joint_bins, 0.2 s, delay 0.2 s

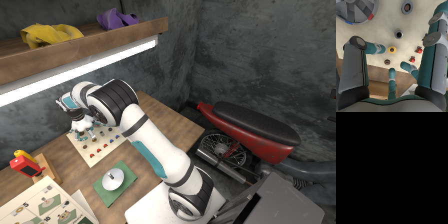R joints -20 39 81 0 60 -135, 646 220 74, -1 0 -100, -91 42 1, 48, tips 0 -37 139, 109 -35 133, 17 23 133, -18 25 133, -111 -36 131. Torso joints 632. Base. Camera 8 139 730, 56 -43 -71, -61 -79 0

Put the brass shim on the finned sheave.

128 128 128 128 128 128 58 128 126 129 128 128 128 127 126 127 129 127 127 129 128 128 128 128 128 128
